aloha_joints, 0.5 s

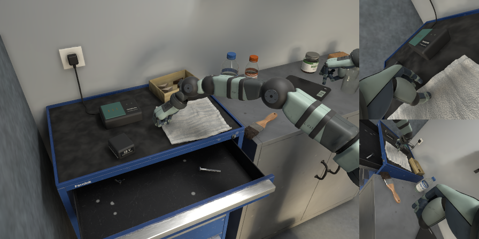R joints 152 39 68 132 51 -3 -19, 414 -62 281, 15 9 -98, 85 49 18, 0, tips 18 37 68, 15 40 105, 5 36 62, -8 34 56. L joints 112 11 -19 44 20 -41 51, 671 487 137, 19 -5 -98, -20 -98 1, 15, tips 13 -19 105, 13 -59 106, 5 -36 62, -8 -34 56. Torso joints 701. Camera -87 864 806, 68 -41 -61, -51 -86 0
[1.958, 0.196, -0.323, 0.762, 0.343, -0.707, 0.897, 0.19, 0.013, -0.019, 0.105, 0.013, -0.059, 0.106, 0.005, -0.036, 0.062, -0.008, -0.034, 0.056, 2.650, 0.675, 1.194, 2.309, 0.897, -0.058, -0.323, 0.00, 0.018, 0.037, 0.068, 0.015, 0.040, 0.105, 0.005, 0.036, 0.062, -0.008, 0.034, 0.056, 0.701]

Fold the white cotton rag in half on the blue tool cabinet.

[1.965, 0.183, -0.316, 0.793, 0.354, -0.692, 0.903, 0.01, 0.013, -0.029, 0.105, 0.013, -0.048, 0.106, 0.006, -0.036, 0.062, -0.008, -0.034, 0.056, 2.648, 0.672, 1.193, 2.305, 0.896, -0.059, -0.325, 0.00, 0.018, 0.038, 0.067, 0.015, 0.040, 0.105, 0.005, 0.037, 0.063, -0.008, 0.034, 0.056, 0.701]
